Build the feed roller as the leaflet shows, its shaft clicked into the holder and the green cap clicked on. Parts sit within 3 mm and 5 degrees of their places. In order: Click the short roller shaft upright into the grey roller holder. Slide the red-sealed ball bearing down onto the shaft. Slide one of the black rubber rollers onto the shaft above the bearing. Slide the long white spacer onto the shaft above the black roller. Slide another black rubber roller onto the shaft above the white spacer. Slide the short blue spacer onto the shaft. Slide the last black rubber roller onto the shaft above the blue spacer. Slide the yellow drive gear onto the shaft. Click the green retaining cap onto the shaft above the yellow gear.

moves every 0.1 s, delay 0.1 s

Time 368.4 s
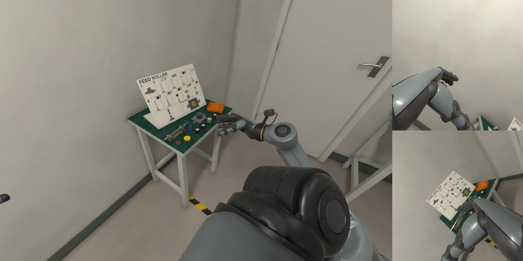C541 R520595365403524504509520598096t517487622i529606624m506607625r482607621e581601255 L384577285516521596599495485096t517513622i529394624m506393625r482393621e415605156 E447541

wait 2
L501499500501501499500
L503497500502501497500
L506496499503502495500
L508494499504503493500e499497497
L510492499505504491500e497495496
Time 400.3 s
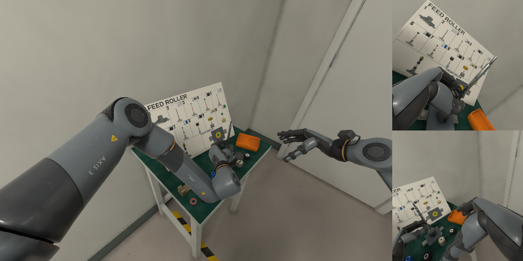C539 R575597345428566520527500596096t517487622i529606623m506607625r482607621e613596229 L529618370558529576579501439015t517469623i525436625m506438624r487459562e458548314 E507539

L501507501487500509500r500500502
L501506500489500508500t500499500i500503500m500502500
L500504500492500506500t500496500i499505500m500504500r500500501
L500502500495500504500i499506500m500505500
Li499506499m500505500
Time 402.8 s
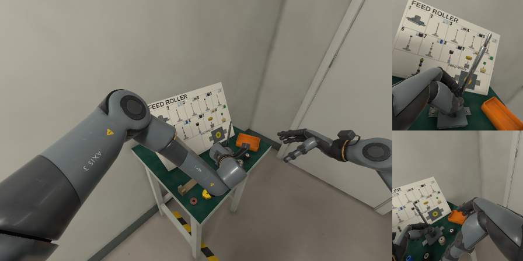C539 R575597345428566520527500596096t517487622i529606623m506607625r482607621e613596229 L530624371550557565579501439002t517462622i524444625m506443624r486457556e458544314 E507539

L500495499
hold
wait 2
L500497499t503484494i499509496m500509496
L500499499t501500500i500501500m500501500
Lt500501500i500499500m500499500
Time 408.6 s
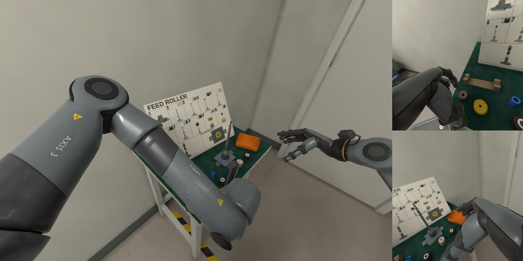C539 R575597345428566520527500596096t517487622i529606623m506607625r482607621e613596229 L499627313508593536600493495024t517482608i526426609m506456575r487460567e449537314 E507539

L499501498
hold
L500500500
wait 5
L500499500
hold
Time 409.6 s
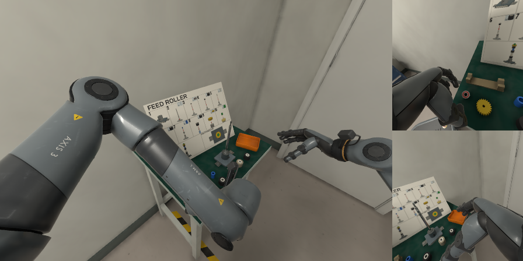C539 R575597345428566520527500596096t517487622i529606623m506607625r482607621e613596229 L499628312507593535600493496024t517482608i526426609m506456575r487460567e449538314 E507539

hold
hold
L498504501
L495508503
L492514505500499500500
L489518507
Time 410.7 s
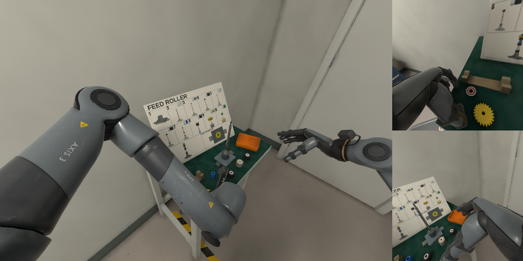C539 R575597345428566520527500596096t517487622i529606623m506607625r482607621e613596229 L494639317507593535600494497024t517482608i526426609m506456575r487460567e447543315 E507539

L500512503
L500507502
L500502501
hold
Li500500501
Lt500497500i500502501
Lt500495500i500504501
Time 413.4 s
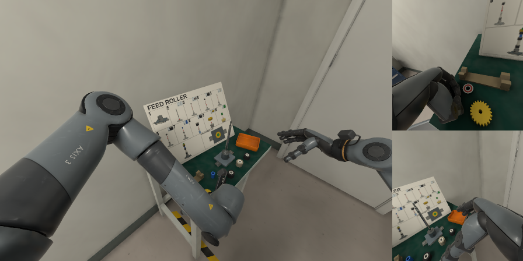C539 R575597345428566520527500596096t517487622i529606623m506607625r482607621e613596229 L494643318507593535600493497000t518463607i524449609m506456575r487460567e448546315 E507539

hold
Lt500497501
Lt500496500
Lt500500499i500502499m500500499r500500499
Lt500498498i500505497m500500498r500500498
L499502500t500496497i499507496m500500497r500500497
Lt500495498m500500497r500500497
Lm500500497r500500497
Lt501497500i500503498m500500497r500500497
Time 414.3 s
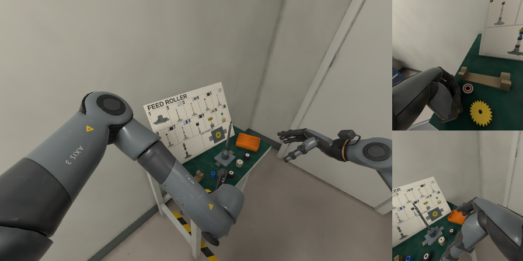C539 R575597345428566520527500596096t517487622i529606623m506607625r482607621e613596229 L494643318507593535600493497000t518461606i524450608m506456573r487460565e448546315 E507539

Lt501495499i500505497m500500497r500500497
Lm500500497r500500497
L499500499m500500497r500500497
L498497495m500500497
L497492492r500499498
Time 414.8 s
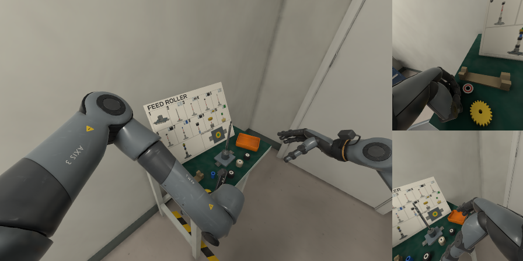C539 R575597345428566520527500596096t517487622i529606623m506607625r482607621e613596229 L494643318507593535600494497000t518460606i524450609m506456568r487460560e448546315 E507539

L499484490500498500500t500502500i500498499m500500501r500500501
L501480490500495500500t500513502i502485501m500500505r500500505
L503484496500490501500t500520502i502477501m500501508
L504491502500485501500t500518502i502479501m500500507r500500506
L505494505500482500500t500512501r500500504
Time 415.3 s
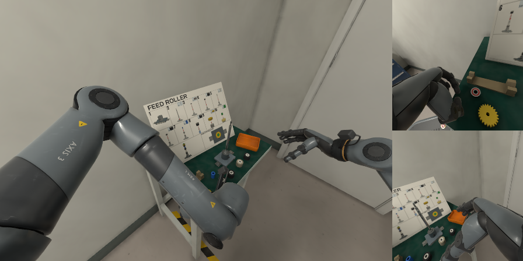C539 R575597345428566520527500596096t517487622i529606623m506607625r482607621e613596229 L494636314505593535600493502001t517466607i525442609m506456569r487460561e447543315 E507539

L506494507500481500500t500505499
L506494510500481500500
L507494512500481500500t500500499
L508493512500482500500e505502500
L508493512500482500500e508499499
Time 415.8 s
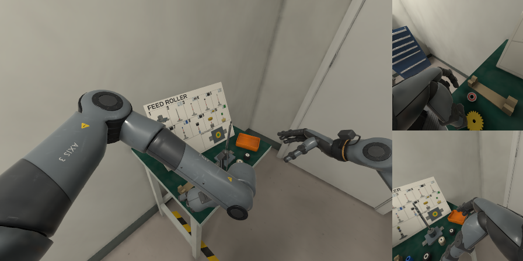C539 R575597345428566520527500596096t517487622i529606623m506607625r482607621e613596229 L497632318492593535592494539024t517482608i526426609m506456575r487460566e449545315 E507539

L507494512500482500500
L507494512500482500500
L507493511500484500500
L505496509500487500500
L503497506500490500500
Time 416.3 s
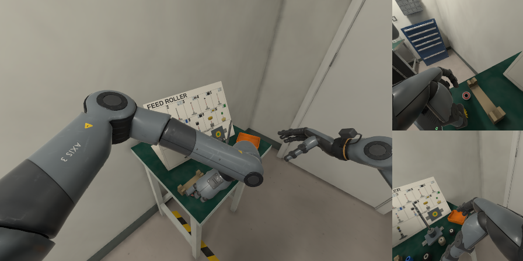C539 R575596345428566520527500596096t517487622i529606623m506607625r482607621e613595229 L500628324482593531576494564024t517481608i526426609m506456575r487460566e452545315 E507539

L502498504500494500500
hold
L500500500500499500500
L500500499
hold
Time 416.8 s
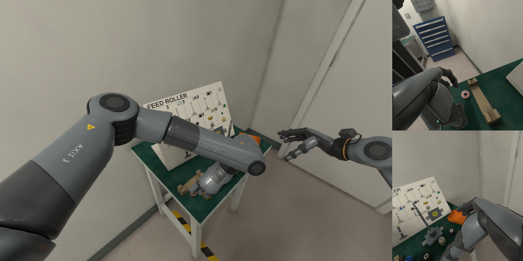C539 R575596345428566520527500596096t517487622i529606623m506607625r482607621e613595229 L501627326478593528567494574024t517481608i526426609m506456575r487460566e453546315 E507539

hold
L498503499
L494507498
L490513497
L487517496500500499500
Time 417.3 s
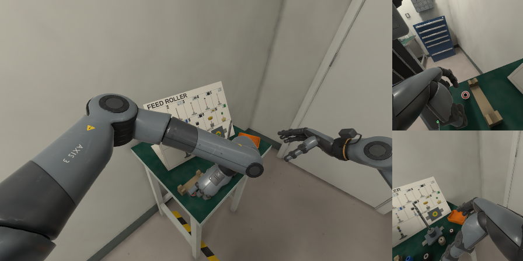C539 R575596345428566520527500596096t517487622i529606623m506607625r482607621e613595229 L500628325478593528567494574024t517481608i526426609m506456575r487460566e453547315 E507539

L488518496
L491517498
L493515501e498505500
L495514502e500503500
L497513503
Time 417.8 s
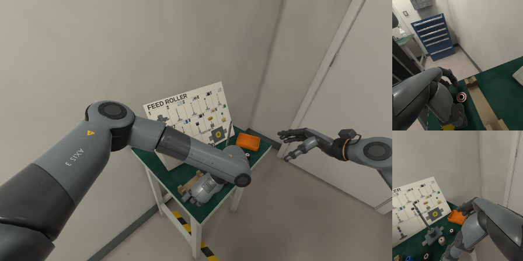C539 R575597345428566520527500596096t517487622i529606623m506607625r482607621e613596229 L495639325478594528567493574024t517481608i526426609m506456575r487460566e449551315 E507539

L497512502
L499507502
hold
hold
hold
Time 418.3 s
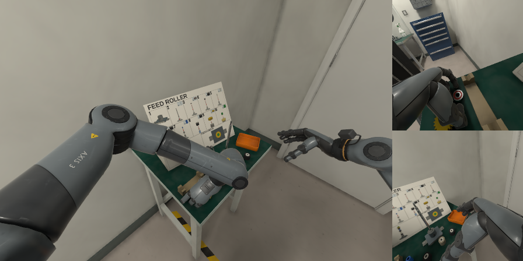C539 R575597345428566520527500596096t517487622i529606623m506607625r482607621e613596229 L494642326478594528567494574024t517481608i526426609m506456575r487460566e450553315 E507539

Lt500497500i500503500
Lt500495500i500505500
hold
L500501500i500504501
L500501500501500500500i500504501
Lt500499500i500504501
Lt500498500i500505500
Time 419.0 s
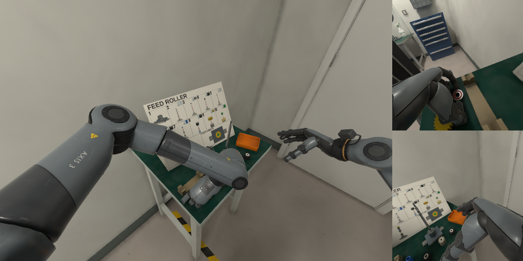C539 R575597345428566520527500596096t517487622i529606623m506607625r482607621e613596229 L494642325478593528567494574017t518477608i526431608m506456575r487460566e450553315 E507539

Lt500497500i500505500
Lt500496500i500505500
Lt499499500i500500501
Li500501499m500500499
Lt500497499i500503498m500500497r500500497
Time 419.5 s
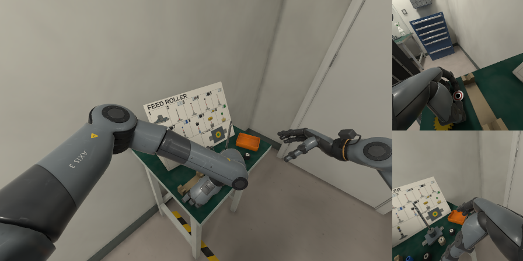C539 R575597345428566520527500596096t517487622i529606623m506607625r482607621e613596229 L494642326478593529567493574012t518474608i525436609m506456575r487460566e450553315 E507539

Lt500495498i499505497
Lm500500497r500500497
Lt500495499i499506498m500500497r500500497
Lm500500497r500500497
Lm500500497r500500497
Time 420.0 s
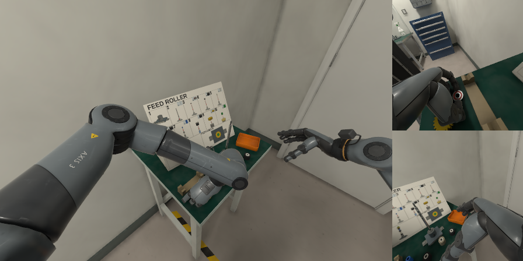C539 R575597345428566520527500596096t517487622i529606623m506607625r482607621e613596229 L494642326478593529567493574010t518473607i525436608m506456570r487459562e450553315 E507539

Lm500500497r500500497
hold
Lm500500497r500499497
hold
hold
Lm500499498r500499499
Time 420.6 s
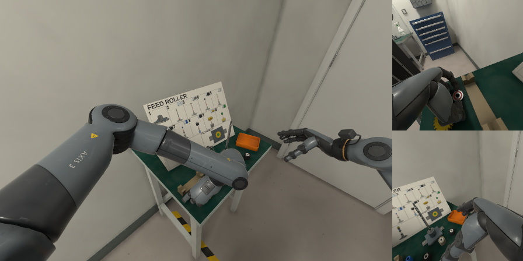C539 R575597345428566520527500596096t517487622i529606623m506607625r482607621e613596229 L494642326478593529567493574010t518473607i525436609m506456566r487459557e450553315 E507539

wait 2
L499497499
L499493500
L500486501t501497499r500499500
L501481501t501499499i500504498
L501481503500495500500i500503499m500501502r500500502
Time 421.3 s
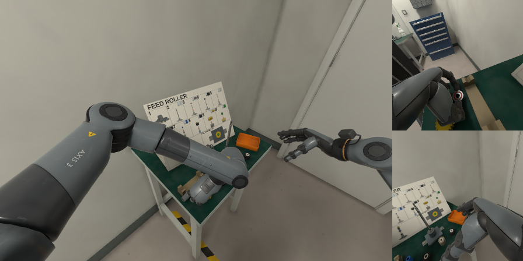C539 R575597345428566520527500596096t517487622i529606623m506607625r482607621e613596229 L494639326478593529567493574011t517473608i525436609m506455564r486458556e449551315 E507539

L501484506500490500500
L502486509500485500500m500501503r500501503
L503486511499482500500r500501502
L503486512499481500500e501497500
L503485512500480500500e501495500
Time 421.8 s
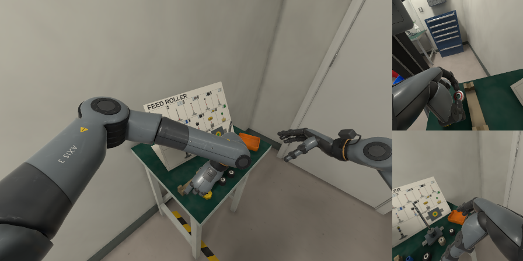C539 R575597345428566520527500596096t517487622i529606623m506607625r482607621e613596229 L494631328474593525554493584010t518473607i525436609m506456566r487458559e447549315 E507539

L503485512500480500500e500497500
L503486512500481500500e501497500
L503485513500481500500
L503485512500481500500
L503485512500481500500
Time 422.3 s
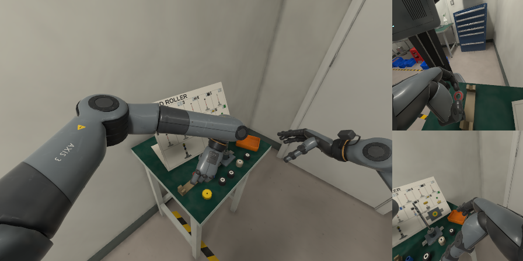C539 R575597345428566520527500596096t517487622i529606623m506607625r482607621e613596229 L496623335467594512517493598010t518473607i525436609m506456567r487458560e448547315 E507539

L502486512500481500500
L502486513500480500500
L503486513500481500500
L503486512500481500500e500495500
L503485511500481500500e500492500
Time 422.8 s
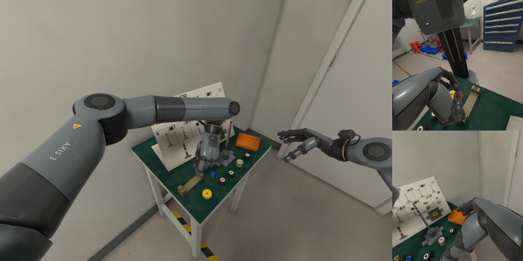C539 R575597345428566520527500596096t517487622i529606623m506607625r482607621e613596229 L497616341465594501484493598010t518473607i525436609m506456567r487458560e447546315 E507539

L502486511500481500500
L503487511500481500500
L503488512500480500500
L503488511500481500500
L503488511500481500500
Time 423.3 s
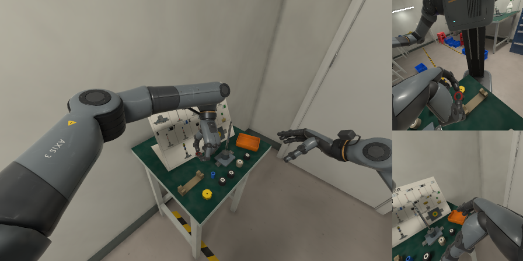C539 R575597345428566520527500596096t517487622i529606623m506607625r482607621e613596229 L499608347467593487447493585010t518473607i525436609m506456567r487458560e446544315 E507539

L503489510500481499500
L504490510500481499500e493493499
L504490510500481500500
L504490510500481500500
L504491509500480500500
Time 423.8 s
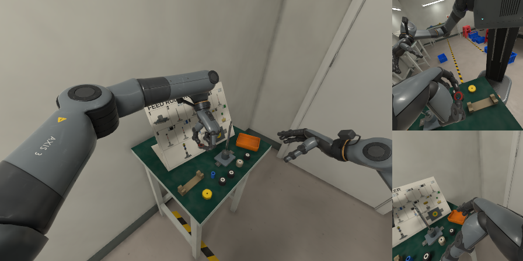C539 R575597345428566520527500596096t517487622i529606623m506607625r482607621e613596229 L502602352474594476421494561010t518473607i525436609m506456567r487458560e443541315 E507539

L504492509500481500500
L505491509501481500500
L506490510501481499500
L507489512500481499500
L508489513500482500500i500504498
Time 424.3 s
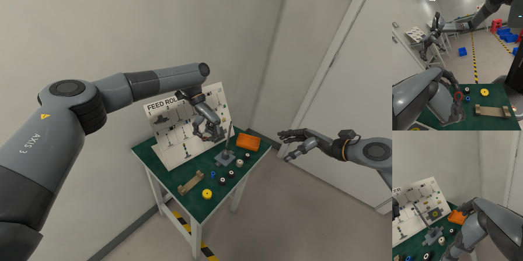C539 R575597345428566520527500596096t517487622i529606623m506607625r482607621e613596229 L504597357483594469406493532010t518473607i525436609m506456567r487458560e437538314 E507539

L509489514500481500500m500500501
L511489513500481500500
L511489513500481500500t500499500
L511490513501481499500
L511491513501480499500
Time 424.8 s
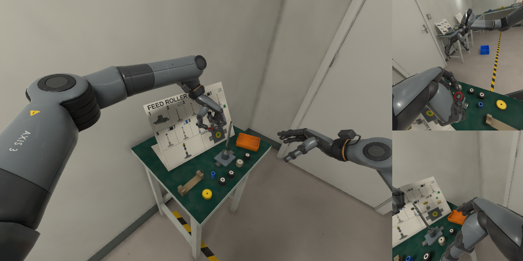C539 R575597345428566520527500596096t517487622i529606623m506607625r482607621e613596229 L510591364496593465400493494010t518473608i525436609m506456568r487458560e435535313 E507539

L512492512500480500500
L512492512500481500500m500500499
L512493511500481500500
L512493511501481500500
L513494510501481500500e503484496
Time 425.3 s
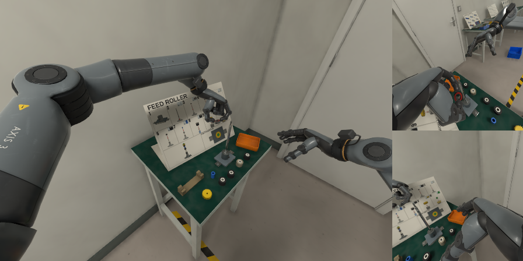C539 R575597345428566520527500596096t517487622i529606623m506607625r482607621e613596229 L517586371509594466409494459010t518473608i525438608m506456567r487458560e434531312 E507539

L513494510501481499500t500498499e505483496
L512495509500483499500t501497498i500504498m500500499r500500499e506485496
L509497507500486500500t501496498m500499498r500499498
L505498504500492500500t501497498
Lt500499499i500502499
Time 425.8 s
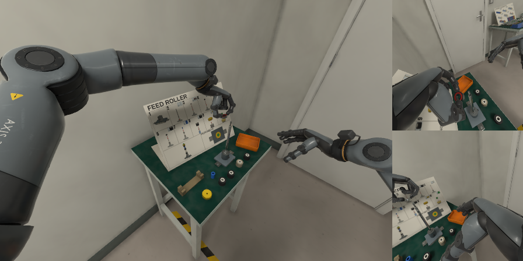C539 R575597345428566520527500596096t517487622i529606623m506607625r482607621e613596229 L524584377520594471427494432010t518473608i525437608m506456566r487458559e436524310 E507539

Lm500500501r500501501
L500500500501500500500m500501502
hold
hold
L501499501500498500500
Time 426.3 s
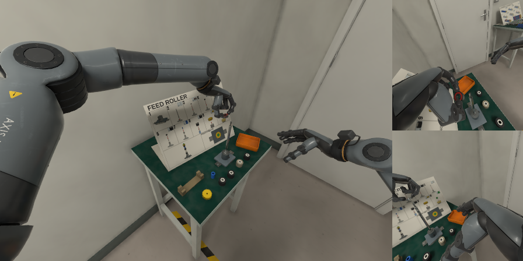C539 R575597345428566520527500596096t517487622i529606623m506607625r482607621e613596229 L524584377521594471429494430010t518473608i525437608m506456567r487459559e437523310 E507539

L502499502500496500500
L502499501
hold
hold
hold
